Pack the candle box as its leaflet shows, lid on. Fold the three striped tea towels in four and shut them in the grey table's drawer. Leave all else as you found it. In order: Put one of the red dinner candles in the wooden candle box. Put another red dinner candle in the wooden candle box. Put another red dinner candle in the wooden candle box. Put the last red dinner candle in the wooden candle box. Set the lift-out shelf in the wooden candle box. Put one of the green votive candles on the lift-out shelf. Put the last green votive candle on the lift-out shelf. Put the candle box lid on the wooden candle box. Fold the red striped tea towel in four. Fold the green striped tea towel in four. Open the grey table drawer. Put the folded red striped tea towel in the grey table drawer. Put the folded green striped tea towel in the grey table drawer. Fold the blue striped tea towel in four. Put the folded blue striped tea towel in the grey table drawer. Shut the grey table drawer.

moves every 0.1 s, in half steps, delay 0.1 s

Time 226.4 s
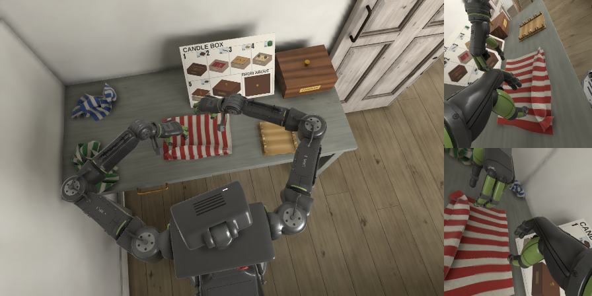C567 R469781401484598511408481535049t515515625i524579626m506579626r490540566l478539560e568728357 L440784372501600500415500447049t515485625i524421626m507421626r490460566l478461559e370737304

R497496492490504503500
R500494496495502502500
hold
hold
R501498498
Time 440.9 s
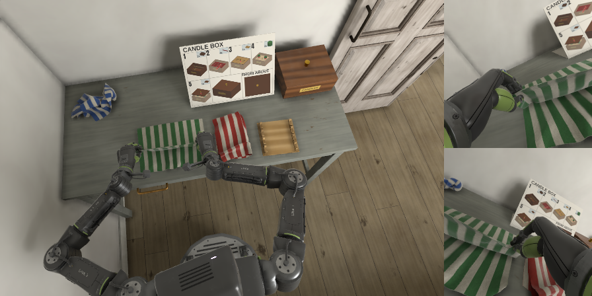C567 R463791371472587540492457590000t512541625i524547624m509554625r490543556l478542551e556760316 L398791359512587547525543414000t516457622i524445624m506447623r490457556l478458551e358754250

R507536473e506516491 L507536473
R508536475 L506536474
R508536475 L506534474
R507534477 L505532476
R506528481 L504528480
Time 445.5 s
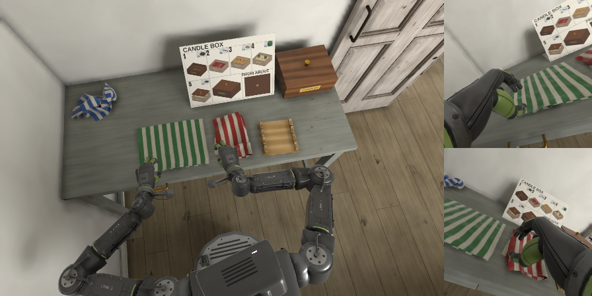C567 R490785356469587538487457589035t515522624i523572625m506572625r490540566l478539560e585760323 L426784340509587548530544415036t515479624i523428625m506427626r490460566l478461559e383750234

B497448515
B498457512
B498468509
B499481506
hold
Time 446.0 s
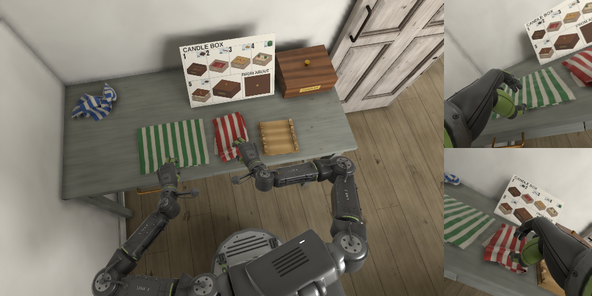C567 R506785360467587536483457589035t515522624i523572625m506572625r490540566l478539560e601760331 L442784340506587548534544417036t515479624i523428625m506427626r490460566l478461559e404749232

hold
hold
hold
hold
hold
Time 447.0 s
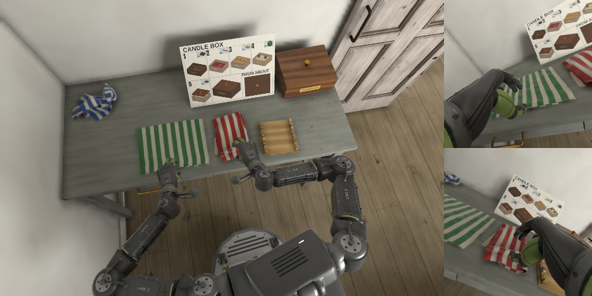C567 R504785359468587536483457589035t515522624i523572625m506572625r490540566l478539560e601760331 L441785340507587548534543417036t515479624i523428625m506427626r490460566l478461559e404749232

R513494505498496499500t500498500i500502500m500502500 L495502484502502505500t500499500i500501500m500501500
R523492512496492495500 L486506467503504511500
R531490519495486493500t500497500i500502500m500502500 L476510456507504517500
R538488522493484492500 L471516444508506520500t500494499i500503499m500503499r500500499l500500499
R543486525491482491500t500498500i500502500m500502500 L468518440507508522500t500499500i500501500m500501500r500499500l501500500
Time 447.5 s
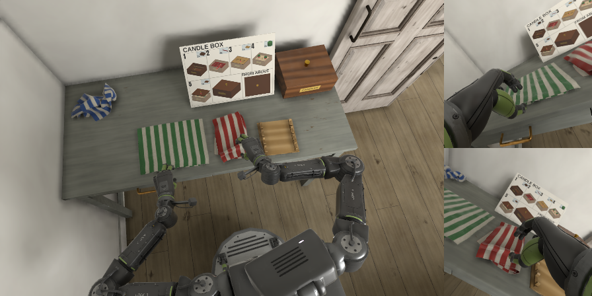C567 R510783363469590531474461588040t515519624i523574625m506574625r490540566l478539560e607757330 L436787332499586551527550418034t515478624i523429625m506428625r490460566l478461559e403747224

R545484526490480490500m500502500 L466524441509506521500t500496500i500502500m500503500r500500499l501500500
R544486528490480490500t500497500i500503500m500503500e548458491 L466532445513504518500t500502500i500499500m500499500r500500501
R542486527490482493500t500498500e541460490 L469542452520502513500t500501500i501500500m501500500
R541486524490484493500t500497500i500503500m500503500e535466489 L470548459525500509500i501500500m500499500
R541488524491482491500e531468489 L471552462527500505500i500501500m500501500
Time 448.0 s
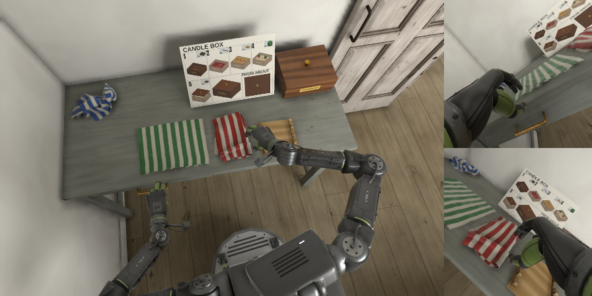C567 R522780370474595516454473585047t515516624i524578625m506578625r490540566l478539560e623745327 L425798317487575564514566426031t515476624i524430625m507430625r490460566l479461559e404739210

R544486528491482491500t500497500i500503500m500502500 L471556462528500506500
R544486528491482491500 L471558464530500507500t500497500i499501500m500502500r500500499
R542486527491482491500t500497500i500502500m500502500 L472558467531500505500t500500501m500501500r500500499
R542486527490480490500m500502500 L474562477531500505500m500499500r500499500
R545486526490480490500t500497500i500502500m500503500 L478564490530500507500t500501500m500499500r500500501
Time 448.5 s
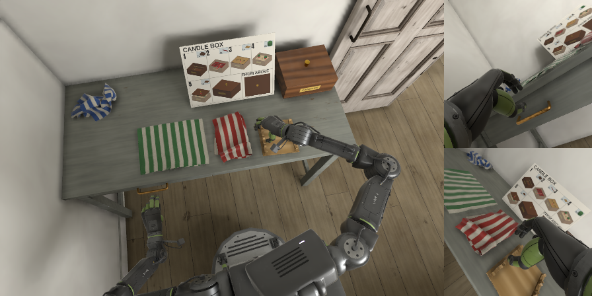C567 R534777378481598503437486577053t515512624i524581625m506581625r490540566l478539560e628738325 L417814308484553583510585448029t515476625i523431625m506431625r490460566l479461559e406752212

R543486525491482491500i500502500 L481564501530500507500
R542486527491482491500i500503500m500502500 L482564508531498505500e536596544
R537486524491482491500i500502500 L483558511528498506500
R533488520493484492500t501499500m500501500 L486550513526498507500r500500499
R525492513497488494500m500501500 L492540507517498502500e533554554
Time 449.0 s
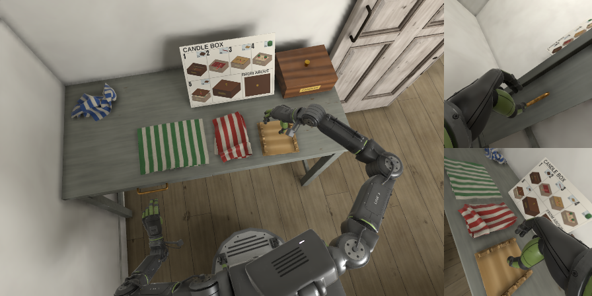C567 R545774385490599492425498566058t515510624i524584625m506583625r490540566l478539560e627735326 L412830311483527595505596473030t515476624i523431625m506430625r490460567l479461559e416777223

R517494507497492496500 L495524504511498501500e514518567
R510494503t500499500 L494504503505498503500i500499500e501500548
Le499496520
hold
hold
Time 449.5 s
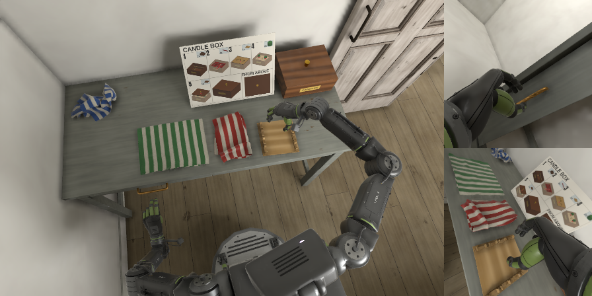C567 R547773386492599491422500563060t515509624i524584625m506584625r490540566l478539560e627735326 L411833312482522596504598478030t515476624i523430625m506430625r490460566l479461559e418779233

hold
hold
L500500504501498503500
L499500511500496504500
L500500518498490508500
L498500526497486510500
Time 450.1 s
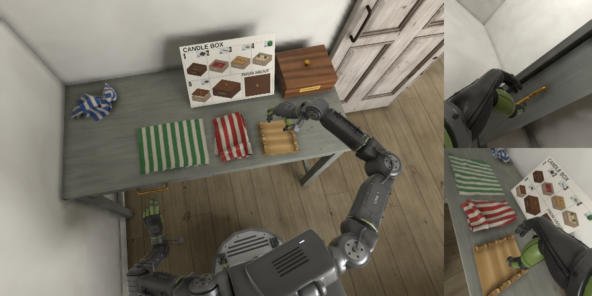C567 R547773386492599491422500563060t515509624i524584625m506584625r490540566l478539560e627735326 L410833314479522595503598478030t515476624i523430625m506430625r490460566l479461559e418780234

L497500535497486510500
L495498540497488510500
L495498540t500495499i500502499m500502499r500500499
L494498537499498502500t501500500i500499500m499500500r500499500
L495498536t500496500i500501500m500502500
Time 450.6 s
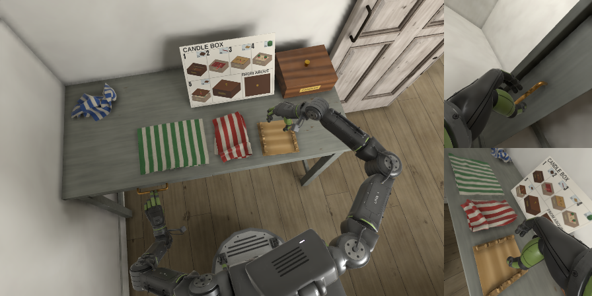C567 R547773386492599491422500563060t515509624i524584625m506584625r490540566l478539560e627735326 L408834324468522592498597476027t515473624i523431625m506431625r490460566l479461559e421782240

L495498531t501493499i500503500m500504499r500500498l500500498
L496498520t501488497i500506499m500506498r500500497
L499498511t500504501i500500501m500499501r500500501l500500501
L500498504r500500502
Lt499509502
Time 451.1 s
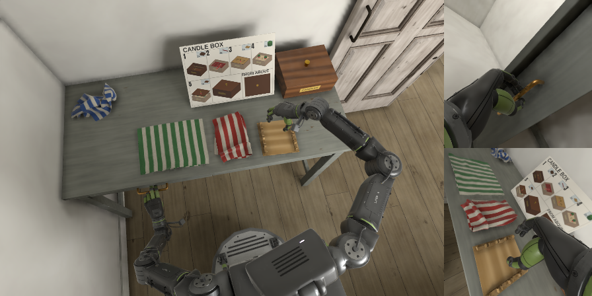C567 R547773386492599491422500563060t515509624i524584625m506584625r490540566l478539560e627735326 L407834330468522592498597476020t516469623i523433625m506434625r490460565l479461559e423783243

L501498498
Lt500494500i500506500m500506500
hold
Lt500494500i500507500m500506500
Lt500495500i500507500m500506500
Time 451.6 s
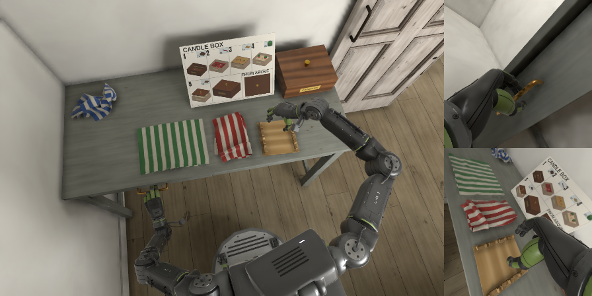C567 R547773386492599491422500563060t515509624i524584625m506584625r490540566l478539560e627735326 L407834330468522592498597476017t515469625i523437626m506437626r490460566l479461560e423783243

Lt500495500i500507500m500506500
Lt500495500i500507500m500506500
Lt500495499i500507499m500506499
Lt500495499m500506499
Lt500499499i500502499m500501499
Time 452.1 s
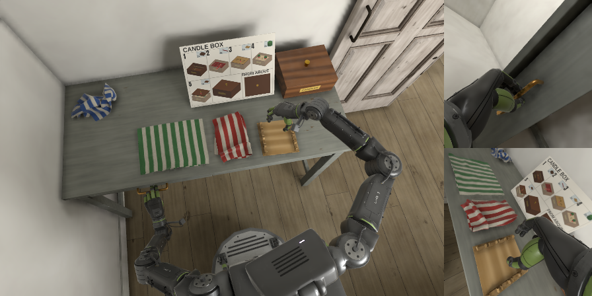C567 R547773386492599491422500563060t515509624i524584625m506584625r490540566l478539560e627735326 L407834330468522592498597476001t515463624i524448626m506446625r490460566l479461560e423783243

Lt500493498i499504499m500502499r500500499l500500499
Lt501483494i498507497m499506497r500500497l500500497
Lt503474489i497512495m499510494l501500497
Lt503475488i497511494m499509494r500500497
Lt503475488i497511495m500508496r500500497l501499497
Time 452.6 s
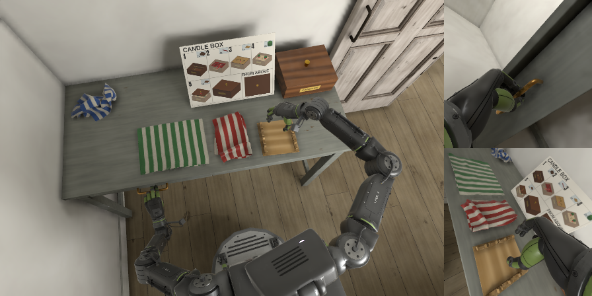C567 R547773386492599491422500563060t515509624i524584625m506584625r490540566l478539560e627735326 L407834330468522592498597476000t515459623i523452624m505452622r490460563l479461557e424784243

L501492494m500506497
L502492488m500506497r500500497
L505492478r500500497l500500498
L506492467m499506496l500500498
L508492459r500499497l500500498
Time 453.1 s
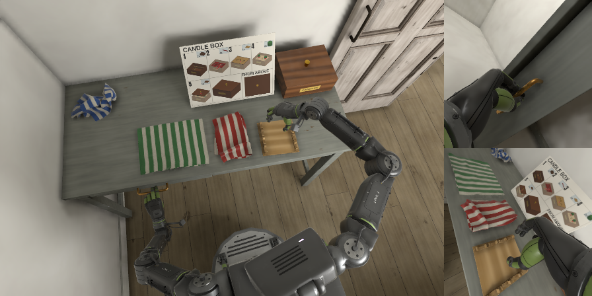C567 R547773386492599491422500563060t515509624i524584625m506584625r490540566l478539560e627735326 L408834328468522592498597476000t515459623i522452625m506453622r490460559l479460553e422783241

L508492455i498512495l500499498
L508492455
L508492455m502504498r499499499l500499499
L511492454i494510495l500499499
L511492454r499498499
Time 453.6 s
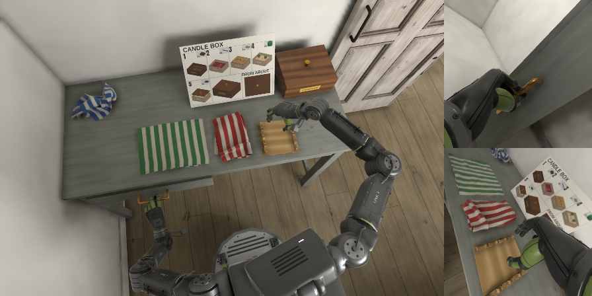C567 R547773386492599491422500563060t515509624i524584625m506584625r490540566l478539560e627735326 L409834317468522592498597476000t516459623i526453624m505456620r490459556l478459551e420781234

L511492454
L511492454t502475488
L511492454e491490484
L511492454i494511495m499504498e490490485
L511492454
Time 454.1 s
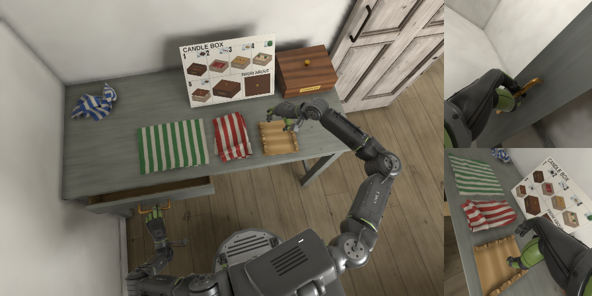C567 R547773386492599491422500563060t515509624i524584625m506584625r490540566l478539560e627735326 L412834306468522592498597476000t517459623i525453624m507456621r490457556l478458550e418779229

L511492454t502474488i496513494
L511492454
L511492454
L509494453t504471487
L509494453
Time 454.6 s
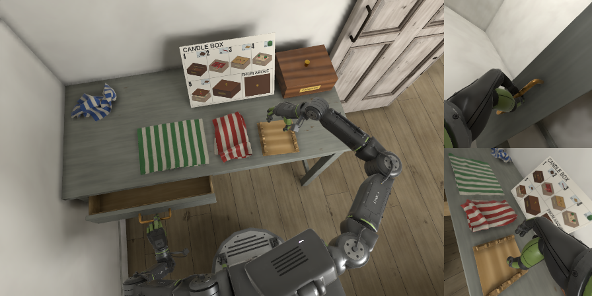C567 R547773386492599491422500563060t515509624i524584625m506584625r490540566l478539560e627735326 L414834295468522592498597476000t516461624i517452624m506458620r490457556l478458550e416778224

L511494454
L511494454
L509494453m499503498e500496470
L509494453e501494464
L510494456e502496467
